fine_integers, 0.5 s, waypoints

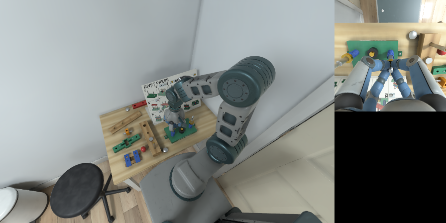R 344 -94 148, 0 0 -100, 72 69 0, 11, tips 0 -14 156, 16 0 156, 0 16 156, -14 0 156. Base. Head -28 52. Camera 6 128 793, 54 -29 -79, -47 -88 0
34367,-9416,14753,-12322,-28857,-8,1091,0,-1364,15576,1612,0,15594,0,1627,15569,-1367,0,15582,0,0,0,-4879,9062

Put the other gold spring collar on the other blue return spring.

34359,-9428,13700,-12322,-28855,-8,0,0,-808,15292,715,0,15174,0,825,15170,-420,0,15091,7,0,0,-4858,9066
